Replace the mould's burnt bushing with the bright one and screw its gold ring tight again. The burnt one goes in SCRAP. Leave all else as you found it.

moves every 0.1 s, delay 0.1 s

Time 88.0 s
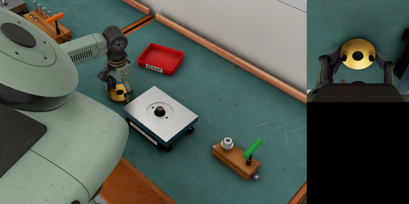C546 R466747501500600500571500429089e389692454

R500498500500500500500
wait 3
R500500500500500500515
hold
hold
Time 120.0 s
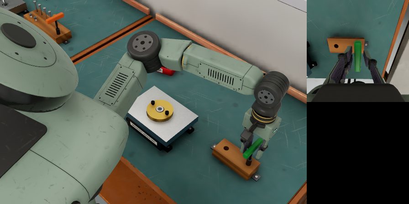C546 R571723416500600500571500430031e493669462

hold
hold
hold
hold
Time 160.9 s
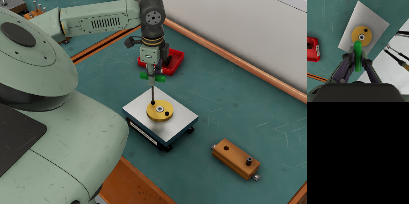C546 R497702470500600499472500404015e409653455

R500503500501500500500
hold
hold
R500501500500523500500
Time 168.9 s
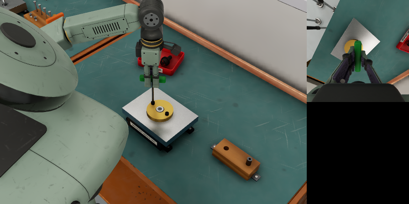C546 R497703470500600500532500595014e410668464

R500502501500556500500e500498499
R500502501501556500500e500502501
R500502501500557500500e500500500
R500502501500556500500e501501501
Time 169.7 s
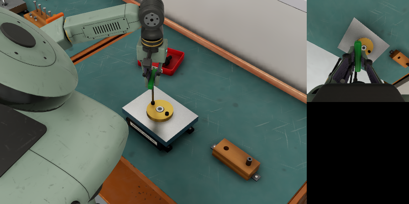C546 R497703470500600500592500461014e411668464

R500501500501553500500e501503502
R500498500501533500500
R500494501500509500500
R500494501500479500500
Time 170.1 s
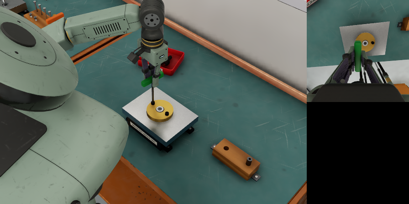C546 R497702470500600499563500422014e411669464

R500497500501457501500
R499499500501447501500
R500499500500444500500e495479486
R499500500500445499500e497492493
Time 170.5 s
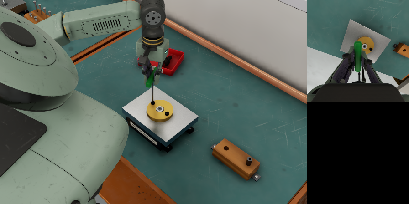C546 R497701470499600500599501483014e410659459

R500500500500445500500e498496497
R500500500500445500500e499497498
R499499500500446500500e499501500
R499500500500444500500e499505502
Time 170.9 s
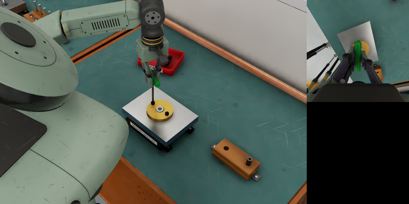C546 R497701470500600500581500559014e409658458

R500500500500443500500e500499500
R500500499500444501500e500499500
R499499499500445501500e500501501
R500500500500444500500e500498498
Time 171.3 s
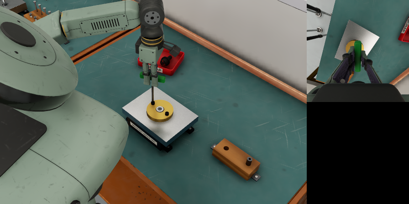C546 R497701470500600500521500598014e409658458

R501500500500445500500e500498498
R500500499500445500500e500502501
R500500499500444500500e500502501
R500500500500445501500e501500501
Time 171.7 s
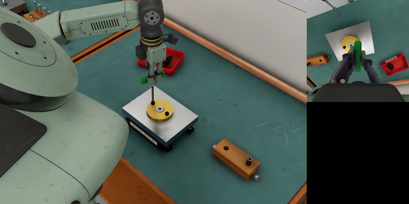C546 R497701470501600500435500576014e409659458

R500499500500444501500e501499500
R501499500500444500500e500498499
R501500500500445500500e500500500
R500500500500443501500e501503502
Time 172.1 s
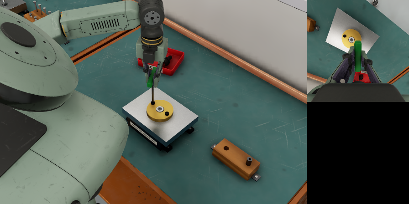C546 R497701470500600500400500505014e409658458

R500500500500444501500e501499500
R500500500500444500500e500498499
R500499500500443500500e500495497
R501500500500445500500e500495497
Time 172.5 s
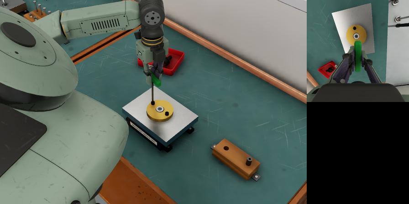C546 R497701470500600500428500430014e409658458

R501500500500448501500e501494497
R500502500500467500500
R500504500500487500500
R500504500
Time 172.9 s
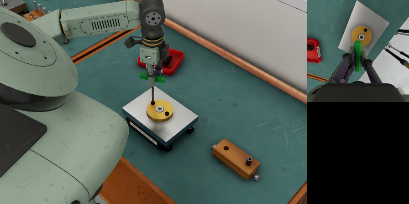C546 R497702470500600500471500404014e409656456

R500504500
R500503500500500500500
hold
hold
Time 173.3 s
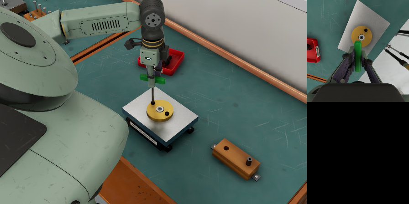C546 R497703470500600500471500404014e409656457

R500502500500523500500
R500502500500546500500
R500502500500555500500e504530518
R499502500499556500500
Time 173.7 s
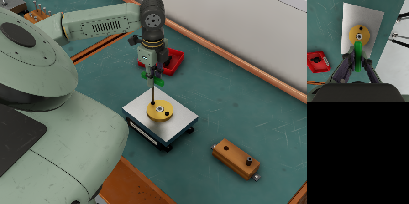C546 R497703470500600500428500431014e410663461

R499502500499557499500e502518509
R499502500500557499500e498505501
R499502500500556500500e499503501
R499502501500556500500e500500500
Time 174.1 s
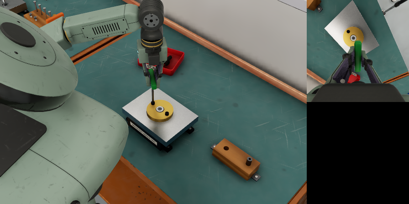C546 R497703469501600501400501507014e410668463

R499502501500556500500e500503501
R499502501500557500500e500501500
R499502501500557500500e501500500
R499502501500557500500e500498499
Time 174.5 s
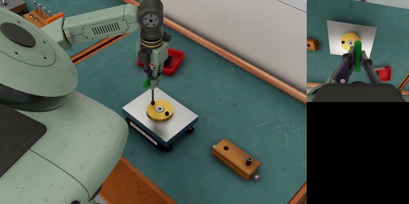C546 R497703470501600500436501577014e410668463

R499502501500556500500e500498499
R500502501500557500500e500498499
R500502501501557500500e500502501
R500502501501557500500e501501501
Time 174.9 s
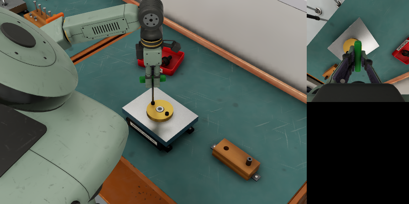C546 R497703470501600500513500599014e410668463

R500502501500556500500e501503502
R500502501500556500500e501501501
R500502501500557500500e499496498
R500502501500557500500e500498499
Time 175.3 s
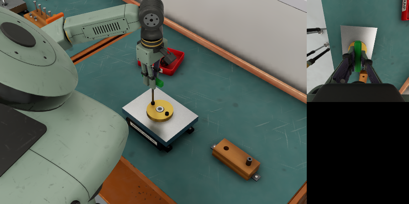C546 R497703470500600499581500558014e410667463

R500502501501555500500e500501500
R500502501501556500500e500500500
R500502501500557500500e501502502
R500502501500556500500e500500500
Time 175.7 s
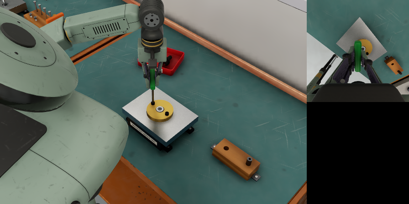C546 R497703470500600500598500482014e411668464

R500502500500557500500e501502501
R500502500501553500500e500498499
R500498500501534500500
R500495501500510500500
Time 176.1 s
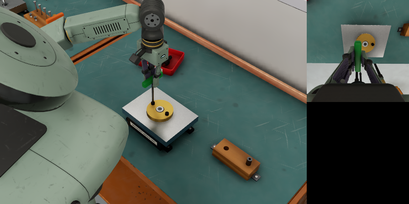C546 R497703470500600500566500425014e411668464

R500494501500480500500
R500497501501457500500
R499499500501447500500
R499500500500446500500e496482488
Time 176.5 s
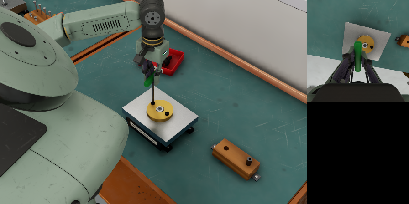C546 R497702470500600501593500464014e410660459

R499500500500445500500e499492495
R499500500500445500500e500502501
R500500500500444500500e500500500
R500500500499445500500e500498499
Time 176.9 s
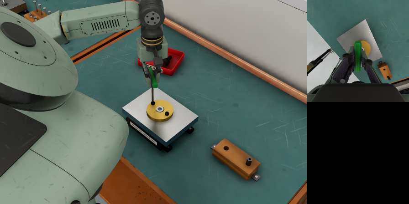C546 R497702470500600500591500542014e409658458

R499499500500444500500e500502501
R499500499500444500500e500505502
R500500499500444501500e500498499
R500499499500444501500e500498499
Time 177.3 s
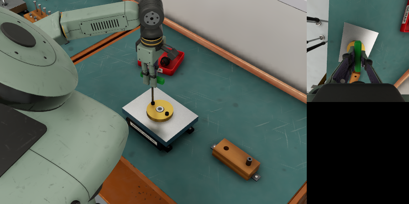C546 R497702470500600500530500595014e409659458

R500499500500444500500e500502501
R500500500500444500500e499499499
R500500500500444500500e500498499
R500500499500444501500e500501501
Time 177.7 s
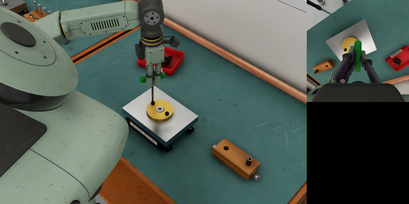C546 R497702470500600500451500587014e409658458

R500500499500444500500e501501501
R501500500500445500500e501500500
R501500500500445500500e501500500
R501500500500444501500e501499500
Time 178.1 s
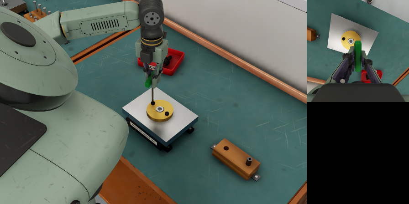C546 R497702470500600500403500524014e409659458

R500499500500444501500e501499500
R500499500500445501500e501503502
R500500500500445500500e500499499
R501500500500443500500e500499500
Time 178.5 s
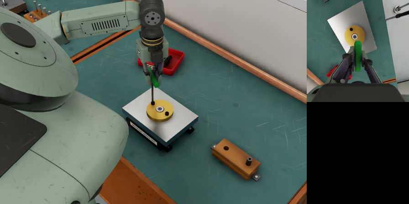C546 R497702470500600500416500445014e409658458

R500500500500444500500e500496498
R500500500500448501500
R500502501500468501500
R500503500500488500500
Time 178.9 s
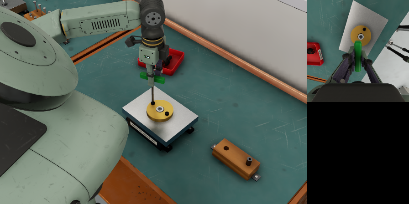C546 R497702470499600500470500405014e409654456

R500505500
R500505500
hold
hold
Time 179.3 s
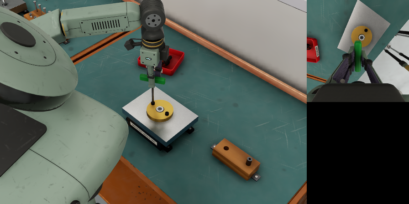C546 R497703470500600500472500404014e409654456

R500502500500523500500e500516510
R500502500500546500500
R499502500500555499500
R499502500499555499500
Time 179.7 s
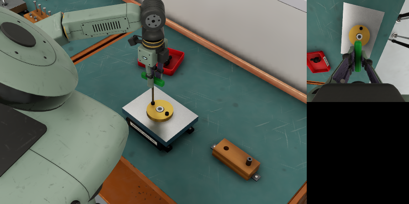C546 R497703470500600500428500431014e409662461

R499502500500556500500e503521511
R500502500500557500500e503513507
R499502501500557500500e500503501
R499502501500558500500e499497498
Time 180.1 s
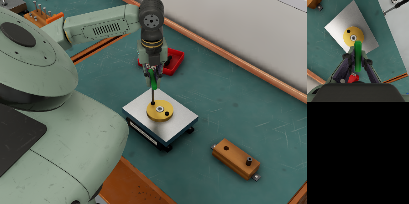C546 R497703469501600500400501494014e410668463

R499502501500557500500e500501500
R499502501500556500500e500500500
R499502501500556500500e500502501
R499502501500556500500e500502501
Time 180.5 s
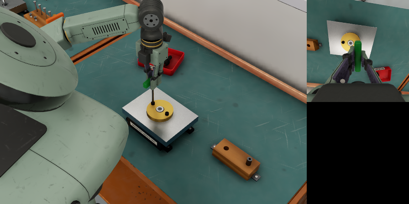C546 R497703470501600500428501569014e410668463

R500502501501557500500e501500500
R500502501501558500500e501502501
R500502501501556500500e501499500
R500502501500557500500e500495498
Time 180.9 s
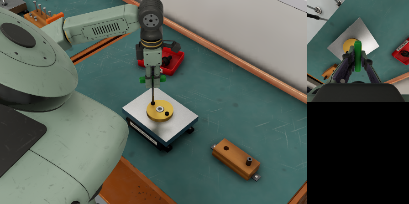C546 R497703470501600500512500599014e410668464

R500502501500556500500e500500500
R500502501501557500500e500500500
R500502501500556500500e501501501
R500502501500556500500e501501501
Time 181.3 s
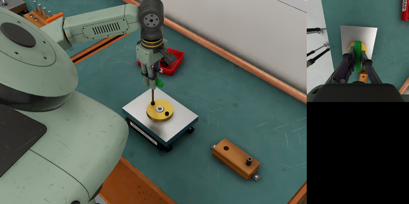C546 R497703470500600500580500560014e410668463

R500502501500557500500e501499500
R500502501501557500500e501503502
R500501500501557500500e500500500
R500501501501556500500e501501501
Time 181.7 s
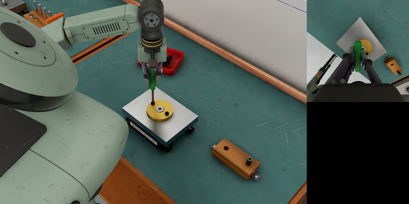C546 R497703470500600500598500481014e411668464

R500501501500555500500e501501501
R500501500500553500500e501501501
R500497500501534500500
R500494500501509500500e501494498
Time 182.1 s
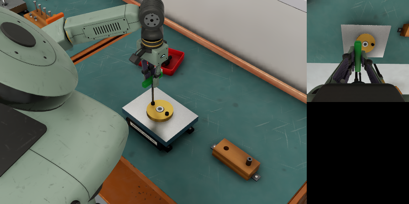C546 R497703470500600500565500424014e411669464

R500494501500480500500e498484492
R500497500500457501500e496475486
R500499500500447500500
R499500500501445500500e496486491
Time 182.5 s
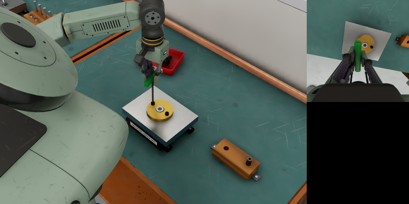C546 R497702470500600500593500464014e410660459

R499500500500443500500e498492495
R500500500500445500500e499497498
R499500500500444500500e500502501
R499499500500446500500e500505503
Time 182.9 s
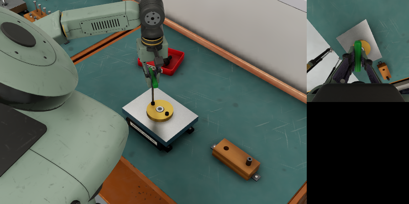C546 R497702470500600500594500535014e409658458

R500500500500445500500e500499499
R500500500500444501500e501499499
R500500499500444501500e500502501
R500499499500445500500e499498499
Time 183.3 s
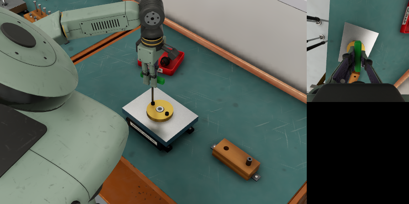C546 R497702470500600500529500596014e409659458

R500499500500445500500e499498499
R500500500500444500500e500502501
R500501500500445500500e500502501
R500500499500445501500e500500500
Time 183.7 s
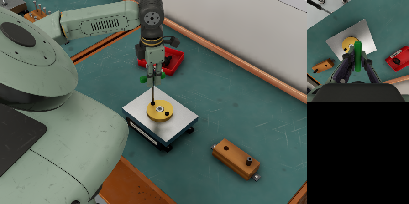C546 R497702470500600500451500587014e409659458

R500499499500444501500e500499500
R500499500500443500500e500499499
R500500500500444500500e500499499
R501500500500443500500e501500500
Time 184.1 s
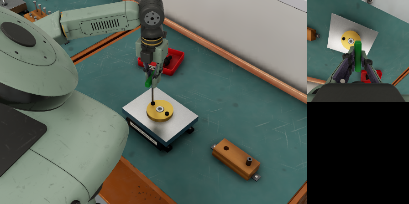C546 R497702470500600500403500523014e409658458

R501500500500444501500e501499500
R501500500500445501500e501499500
R500500500500445500500e500501501
R500499500500445500500e500503502
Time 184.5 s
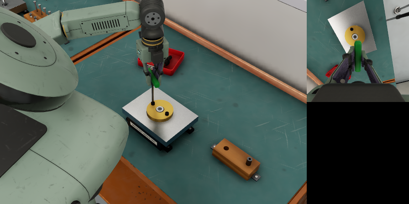C546 R497702470500600500417500445014e409658458

R500499500500444500500
R501500500500447501500e500487492
R500502500500467501500e500498499
R500504500500488500500e500508505
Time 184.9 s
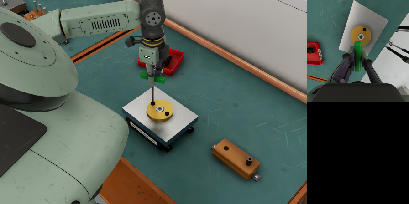C546 R497702470500600500471500404014e409656457

R500505500e499508505
R500504500
hold
R500501500
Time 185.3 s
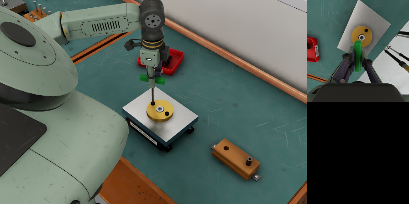C546 R497704470500600500473500404014e409658458

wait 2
R500501500500522500500
R500501500500544500500
R499501500500553500500
R499501500499552500500
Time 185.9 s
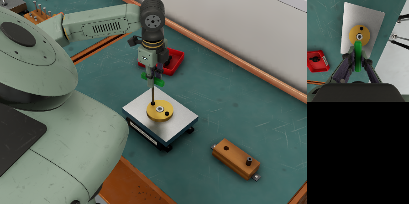C546 R497704470500600500430500428014e410664462

R499501500500553500500e502514507
R499501500500553500500e500503501
R499501500500553500500e499502500
R499501501500554500500e499499499
